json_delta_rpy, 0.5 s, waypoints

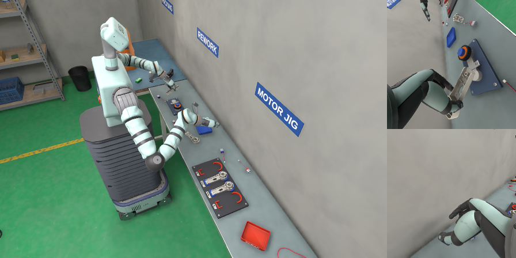R 490 -332 161, 68 40 -62, 50 -86 0, 23, tips 13 15 104, 13 64 105, 6 36 62. L 414 170 94, 34 21 -92, -50 87 1, 14, tips 13 -20 104, 13 -56 105, 6 -38 53. Base. Camera -24 -1186 1080, 29 65 -70, 91 -41 0

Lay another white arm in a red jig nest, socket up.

{"right": {"position": {"x": 0.1, "y": -0.9, "z": -0.3}, "thumb": {"thumb_x": 0.1, "thumb_y": -0.2, "thumb_z": 0.0}, "index": {"index_x": 0.0, "index_y": -0.7, "index_z": 0.0}, "middle": {"middle_x": 0.0, "middle_y": 0.0, "middle_z": 0.1}}, "left": {"position": {"x": -56.0, "y": -173.7, "z": 3.7}, "rotation": {"roll": -1.7, "pitch": 1.4, "yaw": -31.0}, "grip": 0.00, "thumb": {"thumb_x": 0.9, "thumb_y": -13.6, "thumb_z": -3.9}, "index": {"index_x": 1.9, "index_y": 12.9, "index_z": -3.9}, "middle": {"middle_x": 0.0, "middle_y": 0.0, "middle_z": -0.1}}, "base": {"forward": 0.0, "left": 0.1, "turn_left": 0.0}}
